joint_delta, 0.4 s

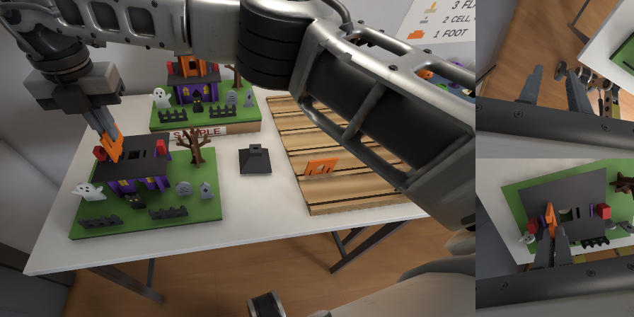R joints 94 -13 -86 53 -89 95 -105, 468 120 158, 0 0 -100, -15 -99 0, 4. L joints 109 90 -98 118 95 -99 -142, 329 402 167, 0 0 -100, 17 -98 0, 34. Torso joints 349. Base. Head -17 50. Camera 114 -23 437, 61 -19 -77, -29 -96 0

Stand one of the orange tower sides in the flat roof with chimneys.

R497501499501498496502496 B500500500
